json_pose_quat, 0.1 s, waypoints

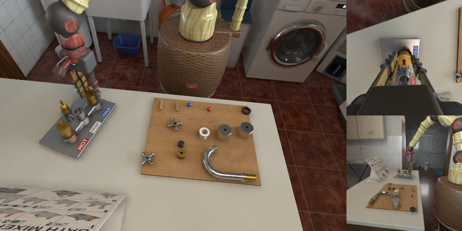R 436 -391 105, 0 -1 -100, 27 96 -1, 38. Camera 952 -96 686, -60 1 -80, -5 100 5
{"arm": {"position": [0.436, -0.391, 0.105], "rotation": [0.001, 0.135, 0.991, -0.005], "gripper": 0.038}}

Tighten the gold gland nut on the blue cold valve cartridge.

{"arm": {"position": [0.436, -0.392, 0.106], "rotation": [0.003, 0.263, 0.965, -0.010], "gripper": 0.048}}
